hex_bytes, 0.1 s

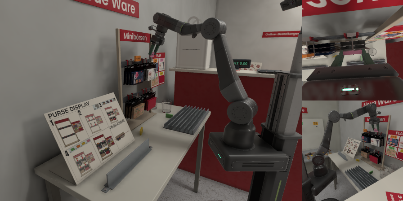R 10 31 1273, -35 91 20, 49 0 87, 55. Base. Camera 524, 0 29 96, 100 -1 0

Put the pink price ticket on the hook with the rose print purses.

7FC80183080080080095A800800800
